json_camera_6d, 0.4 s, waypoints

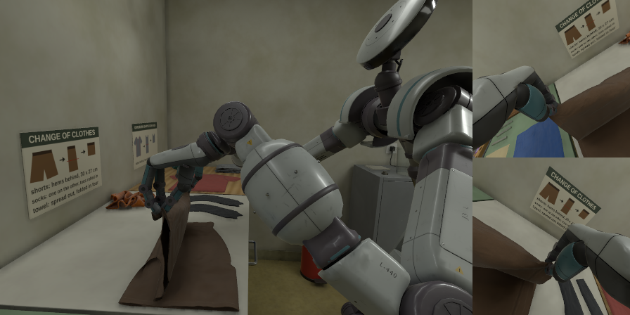R -202 116 1031, -28 94 17, -96 -29 1, 0, tips 22 42 153, 29 61 154, 5 58 153. L -170 108 601, -29 94 17, 96 29 -1, 0, tips 22 -48 153, 30 -59 154, 8 -64 155. Base. Camera 1291, 2 -99 -16
{"right": {"position": [-0.202, 0.116, 1.031], "rotation": [-0.056, 0.162, -0.985, -0.958, -0.287, 0.008], "gripper": 0.000, "thumb": [0.022, 0.042, 0.153], "index": [0.029, 0.061, 0.154], "middle": [0.005, 0.058, 0.153]}, "left": {"position": [-0.170, 0.108, 0.601], "rotation": [0.058, -0.161, 0.985, 0.956, 0.293, -0.008], "gripper": 0.000, "thumb": [0.022, -0.048, 0.153], "index": [0.030, -0.059, 0.154], "middle": [0.008, -0.064, 0.155]}, "base": [0.000, 0.000, 0.000]}

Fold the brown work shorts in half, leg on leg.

{"right": {"position": [-0.239, 0.089, 1.029], "rotation": [-0.055, 0.160, -0.986, -0.960, -0.280, 0.008], "gripper": 0.000, "thumb": [0.026, 0.077, 0.138], "index": [0.028, 0.037, 0.142], "middle": [0.007, 0.049, 0.148]}, "left": {"position": [-0.220, 0.066, 0.598], "rotation": [0.058, -0.161, 0.985, 0.958, 0.287, -0.009], "gripper": 0.000, "thumb": [0.026, -0.082, 0.137], "index": [0.028, -0.038, 0.143], "middle": [0.007, -0.051, 0.148]}, "base": [0.000, 0.000, 0.000]}
